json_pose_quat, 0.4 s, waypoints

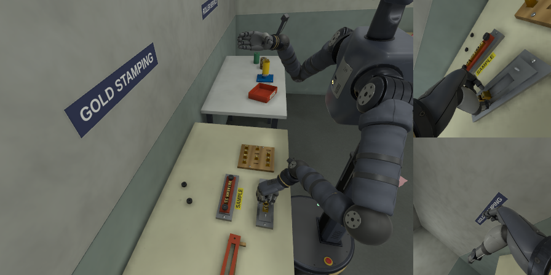R 433 -83 1457, 5 98 17, 98 -9 20, 96, tips 15 -12 123, 21 106 124, 4 106 125, -13 107 122, -28 104 102. L 337 262 888, 0 27 -96, -100 1 0, 16, tips 15 -25 125, 15 -69 125, 7 -43 69, -10 -40 61, -21 -39 56. Base. Camera 396 820 1726, 23 -73 -65, -97 -23 -9
{"right": {"position": [0.433, -0.083, 1.457], "rotation": [0.467, -0.418, -0.489, -0.607], "gripper": 0.096, "thumb": [0.015, -0.012, 0.123], "index": [0.021, 0.106, 0.124], "middle": [0.004, 0.106, 0.125], "ring": [-0.013, 0.107, 0.122], "little": [-0.028, 0.104, 0.102]}, "left": {"position": [0.337, 0.262, 0.888], "rotation": [0.096, -0.697, 0.704, 0.094], "gripper": 0.016, "thumb": [0.015, -0.025, 0.125], "index": [0.015, -0.069, 0.125], "middle": [0.007, -0.043, 0.069], "ring": [-0.010, -0.040, 0.061], "little": [-0.021, -0.039, 0.056]}, "base": [0.000, 0.000, 0.000]}

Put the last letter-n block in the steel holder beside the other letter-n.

{"left": {"position": [0.339, 0.248, 0.909], "middle": [0.007, -0.043, 0.072], "ring": [-0.010, -0.040, 0.065], "little": [-0.022, -0.039, 0.060]}}
